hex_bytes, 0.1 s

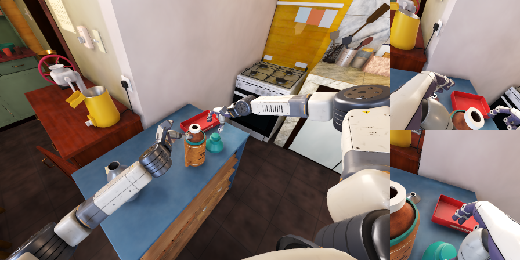R 101 525 602, -25 97 -3, -48 -9 87, 76, tips 15 1 124, 24 92 125, 7 93 125, -10 40 66, -21 39 60. L -62 424 462, 62 42 66, 73 0 -68, 96, tips 15 12 123, 21 -105 125, 4 -107 126, -13 -107 122, -27 -101 104. Base. Head -21 43. Camera 1470, 0 68 73, 100 0 0

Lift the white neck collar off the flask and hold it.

88E7D57BE7C683C8C2356800800800800800800800800800800800800800800800800800800800800800000800800800800800800800800800800800800800800800800800800800800
